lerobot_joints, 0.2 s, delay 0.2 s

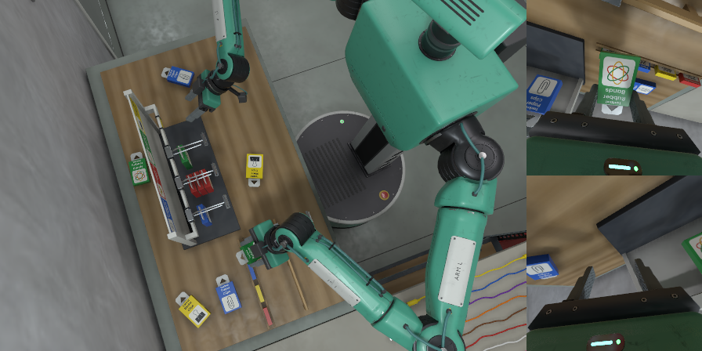R joints 86 59 -107 128 29 -70 -71, 579 -270 972, 71 -8 -70, 32 92 22, 68. L joints 81 52 -89 120 51 -73 -105, 602 205 1001, 55 -5 -83, 0 100 -6, 52. Torso joints 676. Base. Camera 595 251 2051, -11 -21 -97, -90 44 1
{"right_j1.pos": 86.4, "right_j2.pos": 59.2, "right_j3.pos": -106.7, "right_j4.pos": 127.5, "right_j5.pos": 28.8, "right_j6.pos": -70.4, "right_j7.pos": -71.1, "right_grip.pos": 62, "left_j1.pos": 81.0, "left_j2.pos": 51.7, "left_j3.pos": -89.2, "left_j4.pos": 120.0, "left_j5.pos": 50.8, "left_j6.pos": -73.3, "left_j7.pos": -105.4, "left_grip.pos": 47, "t1.pos": 676.2, "forward.pos": 0.0, "left.pos": 0.0, "turn_left.pos": 0.0}

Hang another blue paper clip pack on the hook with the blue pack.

{"right_j1.pos": 93.0, "right_j2.pos": 66.6, "right_j3.pos": -105.5, "right_j4.pos": 112.2, "right_j5.pos": 72.9, "right_j6.pos": -68.8, "right_j7.pos": -94.4, "right_grip.pos": 62, "left_j1.pos": 76.0, "left_j2.pos": 42.2, "left_j3.pos": -92.6, "left_j4.pos": 131.2, "left_j5.pos": 21.6, "left_j6.pos": -84.2, "left_j7.pos": -87.9, "left_grip.pos": 44, "t1.pos": 673.9, "forward.pos": 0.1, "left.pos": 0.2, "turn_left.pos": 0.0}
